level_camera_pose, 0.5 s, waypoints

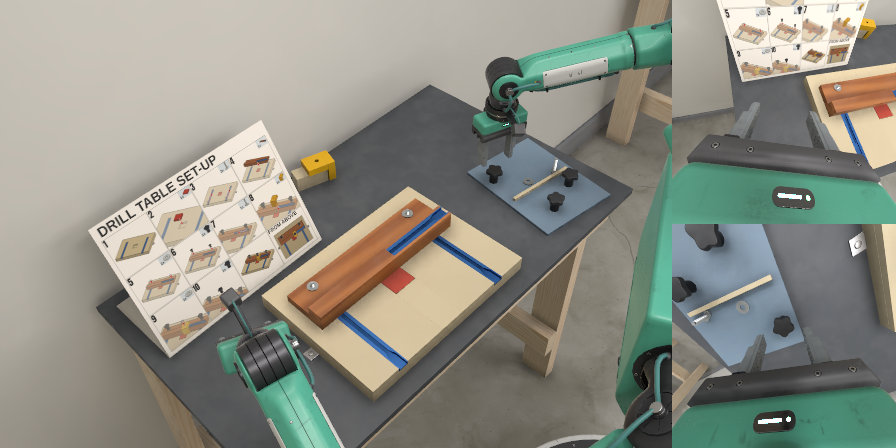R 287 1107 1258, 0 100 0, -92 0 -39, 56. L -219 994 707, -30 67 68, 92 2 38, 70. Base. Camera 2013, -5 72 69, 100 7 0
R572777564500600500408500461056 L445749427470567568592502538070 B500500500

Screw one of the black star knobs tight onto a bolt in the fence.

R572788565500600500408500462050
